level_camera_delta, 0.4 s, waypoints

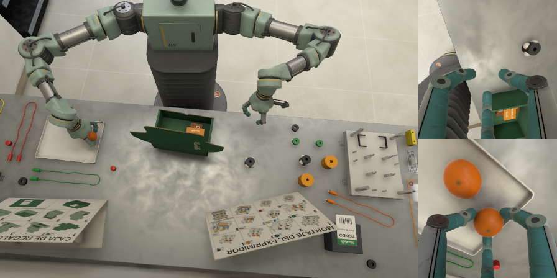R -510 1113 361, 0 100 0, 100 0 -1, 46, tips 0 -29 146, 27 16 146, -28 16 146. L 218 989 417, -1 99 -14, 27 -13 -95, 44, tips 0 30 147, 26 -15 147, -26 -15 147. Base. Camera 1149, 2 95 30, 100 -2 0

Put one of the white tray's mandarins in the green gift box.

R509418506500501500486t500508497i490494496m511494497 L500500500500500501499t500500500i500500500m500500500 B500500500
